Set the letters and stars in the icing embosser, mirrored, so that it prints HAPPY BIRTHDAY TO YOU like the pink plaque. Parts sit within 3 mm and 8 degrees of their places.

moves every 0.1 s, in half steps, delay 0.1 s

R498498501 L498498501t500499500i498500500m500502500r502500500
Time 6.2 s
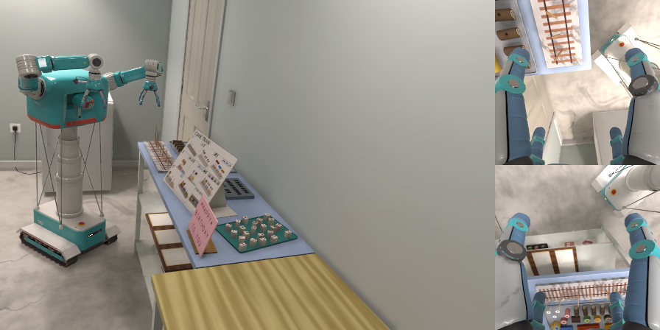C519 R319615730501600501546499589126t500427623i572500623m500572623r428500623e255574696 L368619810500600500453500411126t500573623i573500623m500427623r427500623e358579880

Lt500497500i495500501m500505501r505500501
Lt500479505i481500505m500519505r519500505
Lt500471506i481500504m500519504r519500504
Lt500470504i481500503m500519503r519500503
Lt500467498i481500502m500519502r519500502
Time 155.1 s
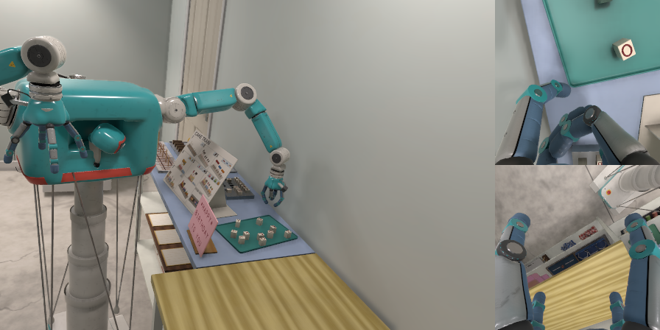C519 R402578445501600501581499558126t500427623i572500623m500572623r428500623e336556439 L552667617500600500456500410000t500476580i520500623m500505597r480500624e504564639

L555504385500546498500
L550506394500542498500
L540510417500534500500
L523514450500522500500
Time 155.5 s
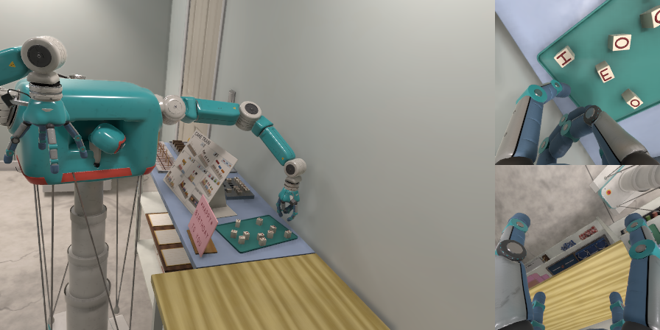C519 R402578445501600501581499558126t500427623i572500623m500572623r428500623e336556439 L565668591500600500427500432000t500476580i520500623m500505596r480500624e511580627

L510518479500510498500
L502520496
L500516502
L498508502
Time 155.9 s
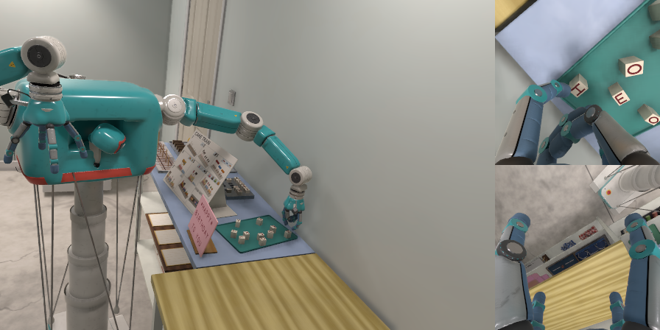C519 R402578445501600501581499558126t500427623i572500623m500572623r428500623e336556439 L568672584500600500420500439000t500476579i520500623m500505596r480500624e513587619

hold
hold
hold
hold
L500510502
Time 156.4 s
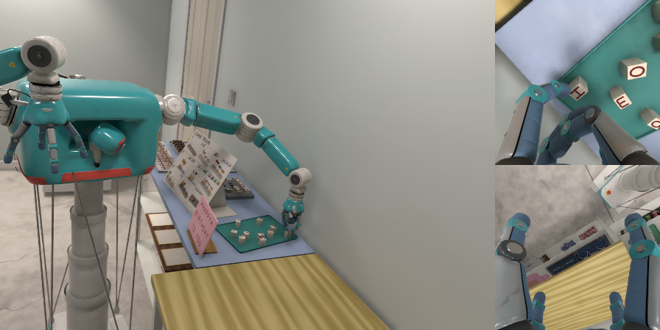C519 R402578445501600501581499558126t500427623i572500623m500572623r428500623e336556439 L568673584500600500420500439000t500476580i520500623m500505597r480500624e513588619

L500522502
L498526502500502500500
L498522502
L498512502
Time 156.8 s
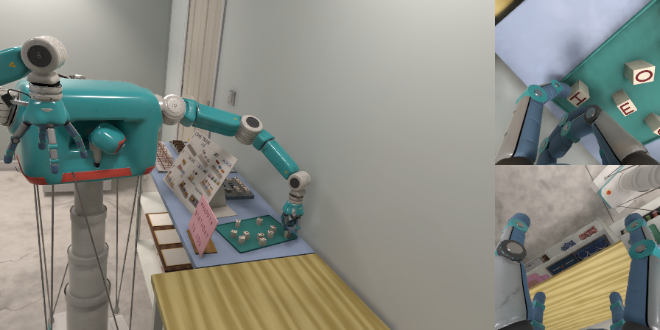C519 R402578445501600501581499558126t500427623i572500623m500572623r428500623e336556439 L568678584500600500420500440000t500476579i520500623m500505596r480500624e513591618

hold
hold
Li492500500r508500500
hold
hold
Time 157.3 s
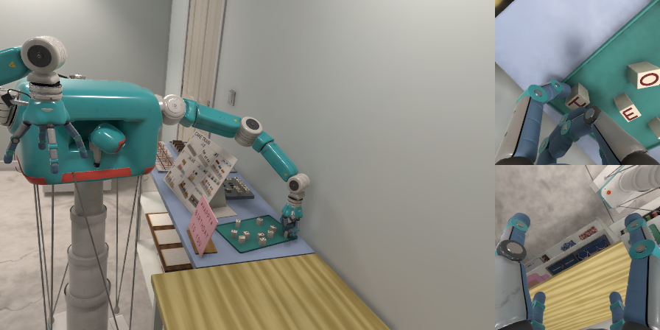C519 R402578445501600501581499558126t500427623i572500623m500572623r428500623e336556439 L568680584500600500420500440000t500476580i519500624m500505597r481500624e513592617

Lr504500499
Li494500499r506500498
Li492500497r508500496
Li490500496r510500495
Li488500494r512500494
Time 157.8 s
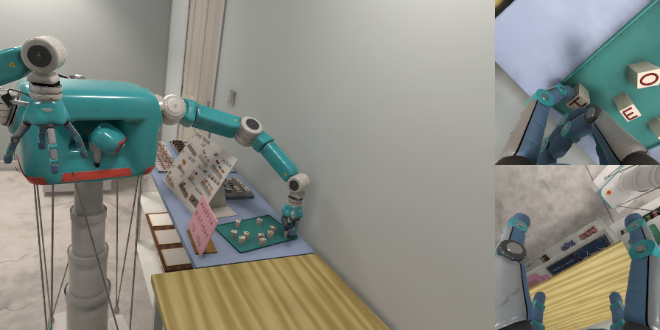C519 R402578445501600501581499558126t500427623i572500623m500572623r428500623e336556439 L568679584500600500420500440000t500476579i514500625m500505596r486500624e513592617

Li487500493r513500493
Lr514500492
hold
hold
